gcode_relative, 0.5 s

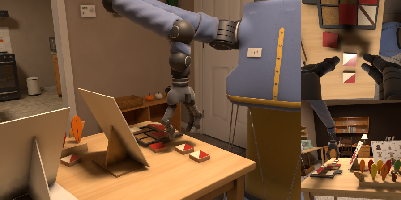R 600 -167 72, -2 0 -100, -93 36 2, 63, tips 0 -44 176, 15 43 178, -15 42 178. Camera 1443 356 435, -76 -60 -23, -61 79 -4

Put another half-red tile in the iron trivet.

G91 G1 X6.4 Y11.3 Z-20.0
